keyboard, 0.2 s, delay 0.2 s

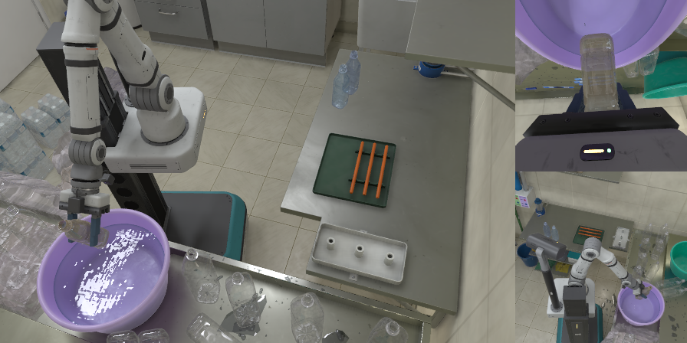R -512 899 534, -16 71 -69, 97 0 -23, 50. Camera 1892, -6 78 63, 100 8 0

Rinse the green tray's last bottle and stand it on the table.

> d3 r35 w12 x4
